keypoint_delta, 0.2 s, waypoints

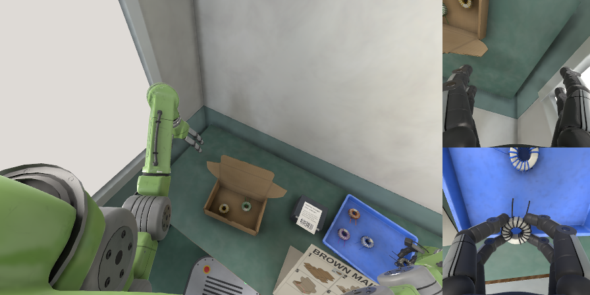R 690 815 55, 0 100 0, 68 0 73, 21, tips 19 -17 145, 18 20 145, -18 24 146, -18 -24 146. L -156 576 441, 2 99 13, -99 1 14, 126, tips 19 74 147, 18 -74 147, -18 -74 147, -18 74 147. Base. Camera 1664, 0 81 59, 100 0 0

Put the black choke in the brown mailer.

R499481501509501510489501489t499529484i500456472m500453472r500548470 L500500500500500500500500500t500499500i500500500m500501500r500499500 B500500500
